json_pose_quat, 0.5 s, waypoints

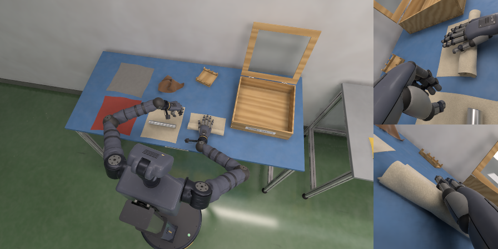R 590 -95 826, 46 5 -89, 88 10 46, 30, tips 55 103 76, 26 144 97, 4 153 102, -18 145 97, -40 125 83. L 583 96 954, 0 0 -100, -69 73 0, 18, tips 15 -30 125, 21 -63 125, 4 -64 125, -13 -64 122, -27 -66 109. Base. Camera -147 -277 2341, 43 18 -88, 33 -94 -4
{"right": {"position": [0.590, -0.095, 0.826], "rotation": [0.159, 0.648, 0.723, 0.178], "gripper": 0.030, "thumb": [0.055, 0.103, 0.076], "index": [0.026, 0.144, 0.097], "middle": [0.004, 0.153, 0.102], "ring": [-0.018, 0.145, 0.097], "little": [-0.040, 0.125, 0.083]}, "left": {"position": [0.583, 0.096, 0.954], "rotation": [0.002, -0.370, 0.929, -0.001], "gripper": 0.018, "thumb": [0.015, -0.030, 0.125], "index": [0.021, -0.063, 0.125], "middle": [0.004, -0.064, 0.125], "ring": [-0.013, -0.064, 0.122], "little": [-0.027, -0.066, 0.109]}, "base": [0.000, 0.000, 0.000]}

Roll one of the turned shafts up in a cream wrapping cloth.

{"right": {"position": [0.617, -0.093, 0.822], "rotation": [0.156, 0.648, 0.723, 0.184], "gripper": 0.031, "thumb": [0.056, 0.103, 0.075], "middle": [0.004, 0.152, 0.103], "ring": [-0.017, 0.145, 0.097]}, "left": {"position": [0.585, 0.096, 0.953], "rotation": [0.001, -0.370, 0.929, -0.002], "index": [0.022, -0.063, 0.126], "ring": [-0.012, -0.064, 0.122]}, "base": [0.001, 0.000, 0.000]}
